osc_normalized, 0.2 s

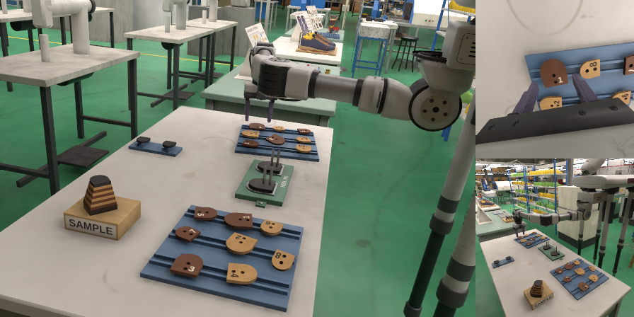R 737 -335 56, -1 -1 -100, -93 -37 1, 67. Base. Camera 345 1025 494, 29 -87 -39, -93 -35 8

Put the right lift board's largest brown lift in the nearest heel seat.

[0.001, -0.001, -0.068, 0.000, 0.000, 0.000, -0.21, 0.000, 0.000, 0.000]
